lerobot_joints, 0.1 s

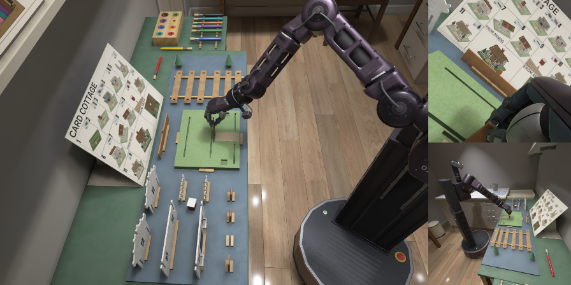R joints 37 122 -87 106 21 -24 113, 227 -637 86, 11 -14 -98, 53 -83 18, 0, tips 13 34 104, 20 44 106, 5 45 105, -8 35 47, -18 35 43. Torso joints 656. Base. Camera 744 -189 877, -45 -40 -80, -61 79 -5
{"j1.pos": 37.0, "j2.pos": 122.1, "j3.pos": -86.5, "j4.pos": 106.4, "j5.pos": 20.9, "j6.pos": -23.6, "j7.pos": 113.5, "grip.pos": 0, "thumb_x.pos": 12.7, "thumb_y.pos": 34.3, "thumb_z.pos": 103.6, "index_x.pos": 19.7, "index_y.pos": 44.1, "index_z.pos": 105.7, "middle_x.pos": 5.2, "middle_y.pos": 44.5, "middle_z.pos": 105.1, "ring_x.pos": -8.2, "ring_y.pos": 35.3, "ring_z.pos": 46.8, "little_x.pos": -18.3, "little_y.pos": 35.3, "little_z.pos": 42.9, "t1.pos": 655.8, "forward.pos": 0.0, "left.pos": 0.0, "turn_left.pos": 0.0}

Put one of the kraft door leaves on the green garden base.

{"j1.pos": 37.0, "j2.pos": 122.1, "j3.pos": -86.5, "j4.pos": 106.4, "j5.pos": 20.9, "j6.pos": -23.6, "j7.pos": 113.5, "grip.pos": 0, "thumb_x.pos": 13.7, "thumb_y.pos": 44.3, "thumb_z.pos": 100.6, "index_x.pos": 18.7, "index_y.pos": 38.1, "index_z.pos": 103.7, "middle_x.pos": 5.2, "middle_y.pos": 39.5, "middle_z.pos": 103.1, "ring_x.pos": -8.2, "ring_y.pos": 35.5, "ring_z.pos": 46.5, "little_x.pos": -18.0, "little_y.pos": 35.3, "little_z.pos": 42.9, "t1.pos": 655.8, "forward.pos": -0.1, "left.pos": -0.1, "turn_left.pos": 0.0}
